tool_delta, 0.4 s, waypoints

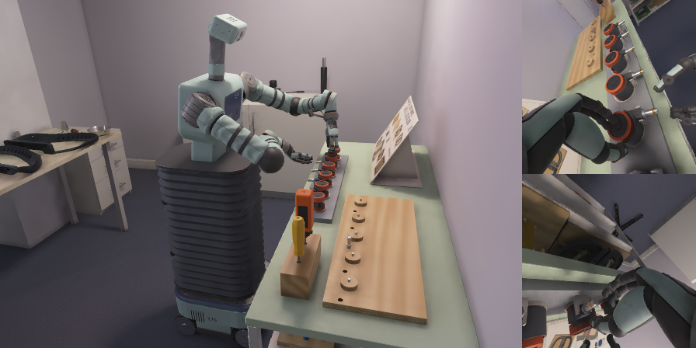R 179 600 1531, 97 13 -23, 9 66 75, 31, tips 13 19 105, 20 63 105, 5 63 105. L 270 560 1546, -4 99 15, -22 -15 96, 31, tips 13 -17 104, 20 -61 105, 5 -62 106. Base. Camera 661, -2 40 92, 100 5 0

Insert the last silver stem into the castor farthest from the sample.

R474476494487524549499t500499500i500499501m500498500 L495508498500500500499t500500500i500500500m500500500 B500500500
